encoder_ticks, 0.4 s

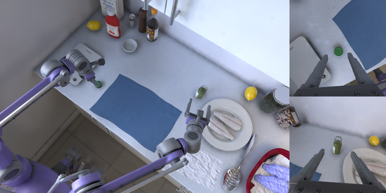R joints 29 26 87 65 45 105, 680 -395 121, 85 23 -47, 26 -97 0, 80. L joints -9 9 79 -2 69 160, 496 102 78, 17 -2 -98, -47 -88 -6, 60. Torso joints 193. Camera 225 -373 1108, 31 20 -93, 59 -81 3
2374,2348,3038,2787,2565,3245,80,1950,2156,2947,2026,2838,3873,60,193

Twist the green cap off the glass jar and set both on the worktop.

2378,2341,3033,2789,2569,3242,80,1947,2045,2907,2020,2712,3874,60,193
